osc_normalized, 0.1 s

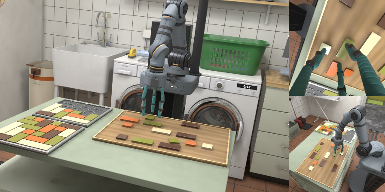R 412 65 59, 0 -1 -100, 32 95 -1, 71. Camera 1891 456 573, -92 -27 -27, -31 95 9

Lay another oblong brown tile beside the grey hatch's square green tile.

[-0.034, 0.153, 0.000, 0.002, 0.007, -0.031, -0.11]
